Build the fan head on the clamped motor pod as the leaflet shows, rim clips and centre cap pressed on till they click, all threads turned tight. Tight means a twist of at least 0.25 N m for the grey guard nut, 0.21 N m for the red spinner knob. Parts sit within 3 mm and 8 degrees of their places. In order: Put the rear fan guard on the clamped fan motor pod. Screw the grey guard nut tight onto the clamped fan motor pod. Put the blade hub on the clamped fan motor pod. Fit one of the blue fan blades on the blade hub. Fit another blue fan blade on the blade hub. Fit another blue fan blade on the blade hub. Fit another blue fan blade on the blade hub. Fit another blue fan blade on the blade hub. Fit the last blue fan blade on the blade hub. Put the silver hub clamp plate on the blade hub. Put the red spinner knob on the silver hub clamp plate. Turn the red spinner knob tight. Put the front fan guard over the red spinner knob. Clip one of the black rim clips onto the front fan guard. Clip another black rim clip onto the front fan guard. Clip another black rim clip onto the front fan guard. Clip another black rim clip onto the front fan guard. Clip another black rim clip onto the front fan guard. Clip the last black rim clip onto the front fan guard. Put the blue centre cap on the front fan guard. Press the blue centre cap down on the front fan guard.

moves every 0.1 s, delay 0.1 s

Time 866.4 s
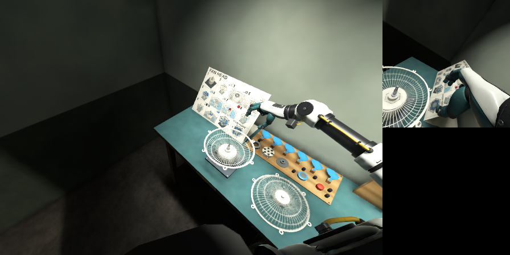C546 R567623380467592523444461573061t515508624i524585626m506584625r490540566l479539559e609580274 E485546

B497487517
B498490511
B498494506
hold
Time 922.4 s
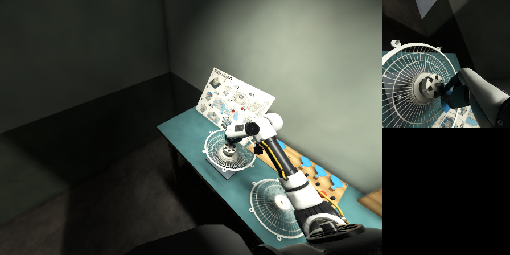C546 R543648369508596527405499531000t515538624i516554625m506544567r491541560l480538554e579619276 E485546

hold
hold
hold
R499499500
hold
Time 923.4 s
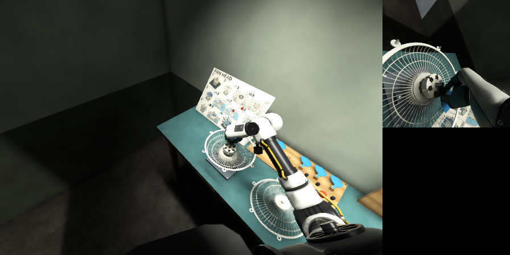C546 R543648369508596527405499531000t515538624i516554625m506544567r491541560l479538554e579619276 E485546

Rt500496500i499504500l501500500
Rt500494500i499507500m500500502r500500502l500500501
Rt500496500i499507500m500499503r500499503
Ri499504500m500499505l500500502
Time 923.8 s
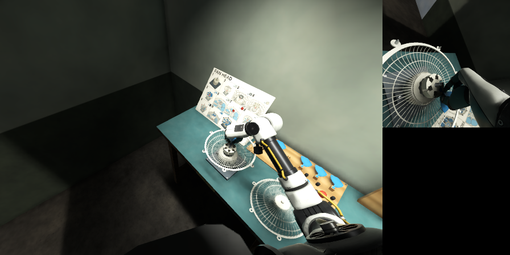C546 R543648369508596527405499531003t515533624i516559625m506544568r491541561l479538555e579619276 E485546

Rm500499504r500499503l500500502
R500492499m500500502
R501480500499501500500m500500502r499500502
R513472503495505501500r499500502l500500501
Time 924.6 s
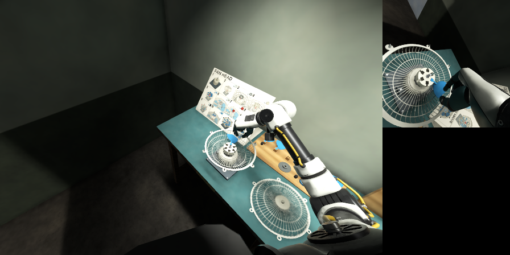C546 R559637372507599513410501545005t515532624i515561625m506543574r490540566l478538559e594603281 E485546

R564505506496514501500
R561511506500513499500
R560517507502513497500
R557523508504512495500
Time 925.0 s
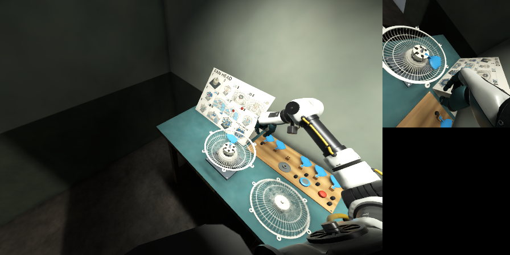C546 R585641374507599507421502561005t515532624i515561625m506543574r490540566l478539559e601593279 E485546

R554530508506512494500
R547537508507511494500
R541544506508510494500
R528541504507507495500
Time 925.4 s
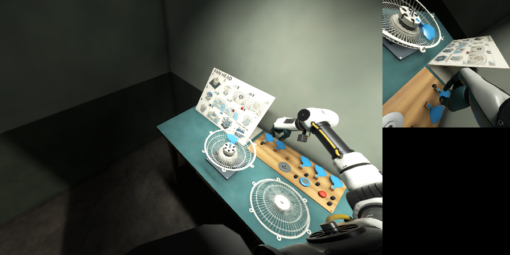C546 R607654378515598512432502573005t515532624i515561625m506543574r490540566l478539559e599597279 E485546

R515532502504504496500
R504520502502502498500
R500510501501501499500
hold
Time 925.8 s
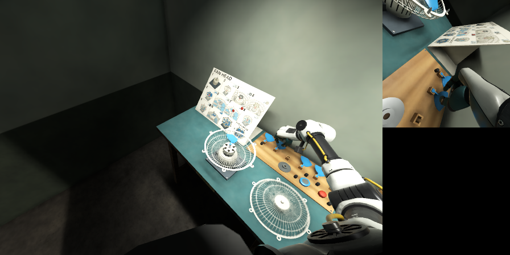C546 R613666379520597516436500577005t515532624i515561625m506543574r490540566l478539559e594602281 E485546

hold
hold
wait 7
R499498498
hold
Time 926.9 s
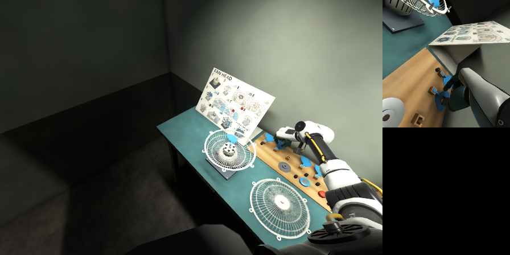C546 R614667380520597516436500577005t515532624i515561625m506543574r490540566l478539559e594602281 E485546

hold
hold
R499503498501501500500
R499508498
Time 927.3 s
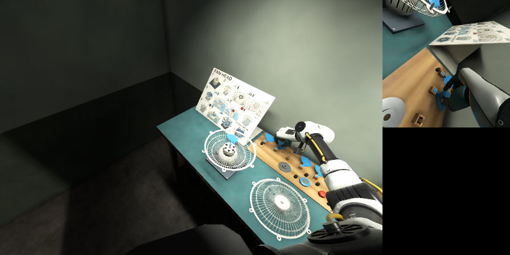C546 R614667379520596517437500577005t515532624i515561625m506543574r490540566l478539559e594602281 E485546

R498511498500501500500
R498508499
R499506499
R499504499
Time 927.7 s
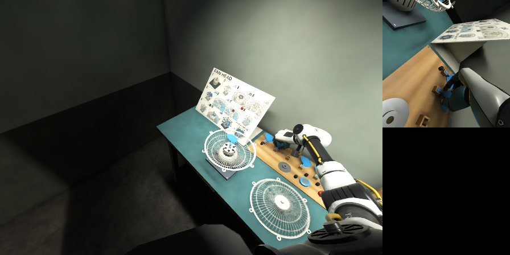C546 R614672379520597517437500578005t515532624i515561625m506543574r490540566l478539559e592604282 E485546

R499501499
R499499499
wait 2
Rt500505500i501495500
hold
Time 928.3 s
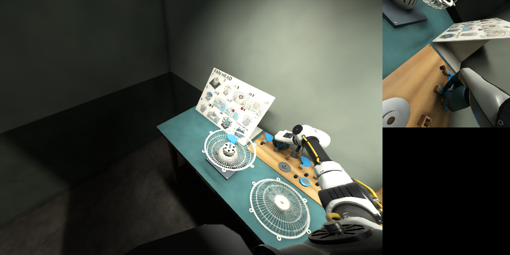C546 R614673379520596517437500578005t515532624i515561625m506543574r490540566l478539559e591604282 E485546

Rt500505500i501495500
Rt500505500i500495500
Rt500505500i500495500
Rt500501500i500497500
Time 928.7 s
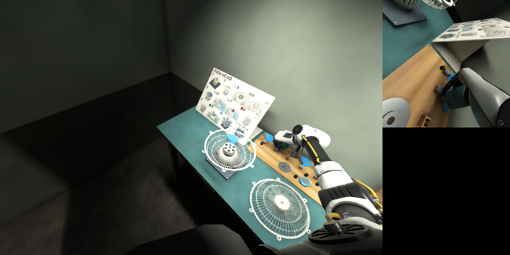C546 R614673379520596517437500578000t515538625i516556626m506543574r490540566l478539559e591604282 E485546

Rt501505498i501494498r500500499l501500499
Rt501508496i502492496m500500497r500500497l501500497
hold
Rt500507498i501494498m500500497r500500497
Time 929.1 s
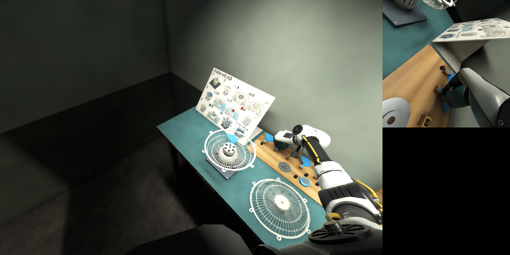C546 R614673379520596517437500578000t515539624i517554625m506543572r490540564l479539557e591604282 E485546

Rm500500497r500500497l500500498
Rt500506499m500500497
Rm500500497r500501498l500501498
hold
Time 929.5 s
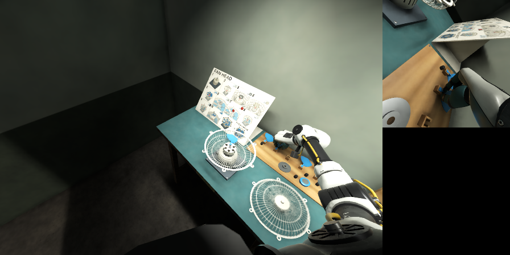C546 R614673379520596517437500578000t515539624i517554626m506543568r490540561l479539555e591604282 E485546

Rm500501499r500501499l501499500
Rl501499500
Rl501499500
Rl501499500
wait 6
R498486499
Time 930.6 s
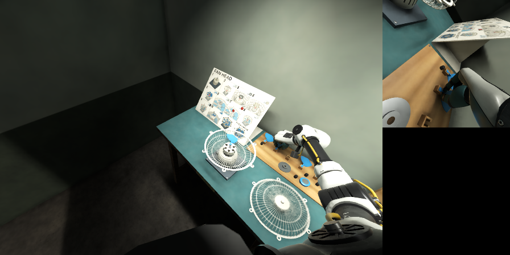C546 R614673379520596517437500578000t515539624i517554626m506544567r490541560l479538555e591604282 E485546

R495473499499501499500
R484461499497504498500
R471456498495507498500
R460454498495509498500
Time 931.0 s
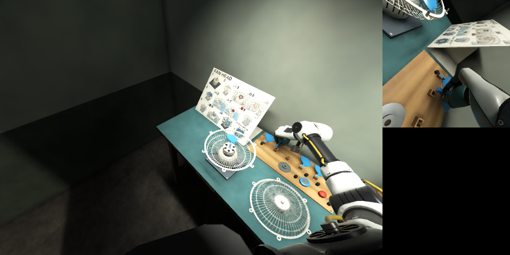C546 R608660379523597512441504581000t515539624i517554626m506544567r490541560l479538555e597601277 E485546

R454456497496509498500
R448460494497509498500
R445463490498510498500
R444470486500510499500
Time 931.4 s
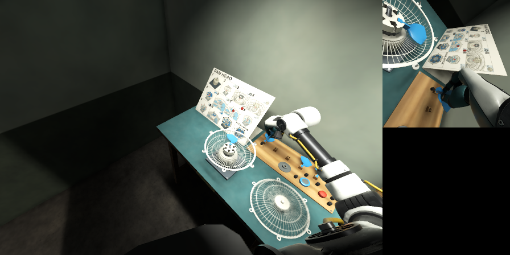C546 R588643376527596505453509588000t515539624i517554626m506544567r490541560l479538555e596603275 E485546

R443476482502511499500
R441485479503511500500
R440493477504512501500
R443502477505513501500
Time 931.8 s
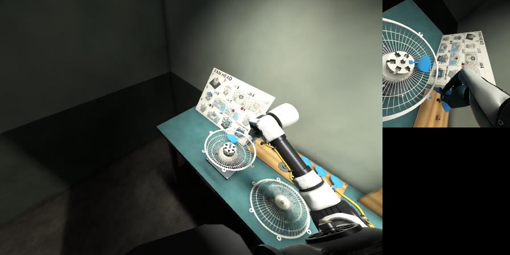C546 R565637369528596505467505594000t515539624i517554626m506544567r490541560l479538555e580619273 E485546

R449509479505513501500
R464512484503510501500
R480513491502507500500
R493510496
